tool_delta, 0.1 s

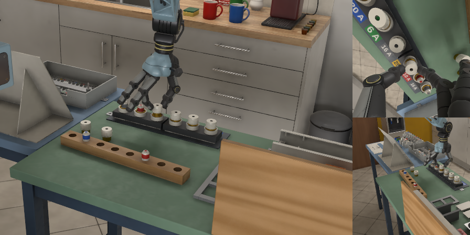R -26 657 1500, -7 100 -4, -84 -8 -53, 28, tips 0 -27 175, 30 119 162, 0 24 177, -30 119 162. Camera 742, 2 43 90, 100 -5 0

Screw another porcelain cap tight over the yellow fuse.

R500500500500497542485t500511497i500492506m500484494r500492506
